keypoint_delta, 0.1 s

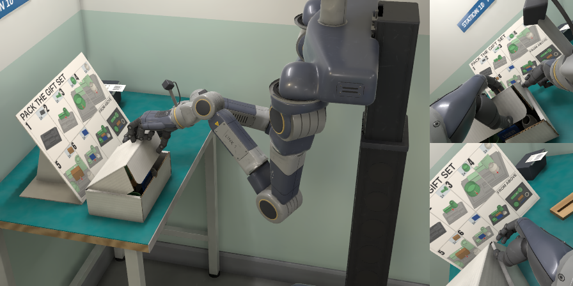R -271 972 1615, -69 40 -60, -52 31 80, 20, tips 15 30 124, 24 65 125, 6 64 125, -10 40 66, -21 39 60. L -211 916 1520, -38 92 10, 89 40 -24, 59, tips 15 -8 125, 24 -82 125, 6 -82 125, -10 -41 61, -21 -39 56. Base. Camera 1057, -1 52 85, 100 3 0

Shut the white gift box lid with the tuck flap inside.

R500507499499506504504503497t485501498i500500500m500501500r500500500l500500500 L497503501488494503515507495t501492500i500501500m500501500r499499498l500499499 B500500500
